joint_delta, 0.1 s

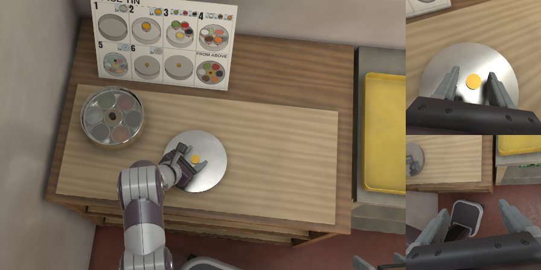R joints 39 -2 1 139 37 47 93, 311 -265 279, 30 31 -90, 41 -90 -18, 94. L joints 27 19 64 90 122 42 7, 453 247 47, 65 -31 -70, -43 -90 0, 54. Torso joints 713. Base. Camera 126 115 1423, 28 9 -96, 35 -94 1

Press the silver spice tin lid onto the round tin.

L500500501500501500500500 B500500500
